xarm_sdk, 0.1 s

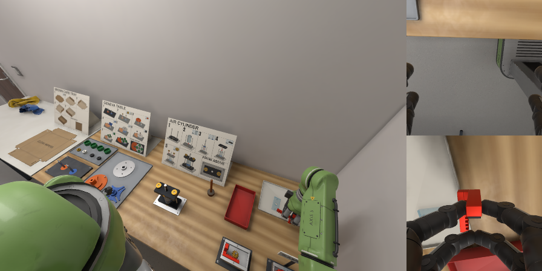R 496 -192 118, 1 0 -100, -98 22 -1, 9, tips 18 -12 145, 18 13 145, -18 5 142, -18 -5 142. L 152 445 170, 0 0 -100, 0 -100 0, 126, tips 18 74 147, 18 -74 147, -18 -74 147, -18 74 147. Base. Camera 109 34 788, 69 30 -66, 40 -92 0
right.set_servo_cartesian([495.9, -192.0, 117.6, -179.3, 0.2, -102.8])
right.set_gripper_position(63)
right.move_thumb(18.3, -12.3, 145.5)
right.move_index(18.4, 13.0, 145.4)
right.move_middle(-18.4, 5.0, 142.3)
right.move_ring(-18.4, -4.8, 142.4)
left.set_servo_cartesian([152.2, 444.6, 169.5, -179.9, 0.1, 0.0])
left.set_gripper_position(850)
left.move_thumb(18.4, 74.0, 146.6)
left.move_index(18.4, -74.1, 146.5)
left.move_middle(-18.4, -74.1, 146.5)
left.move_ring(-18.4, 74.1, 146.5)
base.move(0.0, 0.0, 0.0)

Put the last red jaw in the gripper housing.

right.set_servo_cartesian([447.0, -156.9, 130.6, -180.0, 0.2, -99.9])
right.set_gripper_position(0)
right.move_thumb(18.3, 11.6, 132.4)
right.move_index(18.4, -20.5, 125.9)
right.move_middle(-18.4, -20.1, 127.2)
right.move_ring(-18.4, 20.2, 127.3)
left.set_servo_cartesian([152.6, 444.6, 169.5, -179.9, 0.0, 0.0])
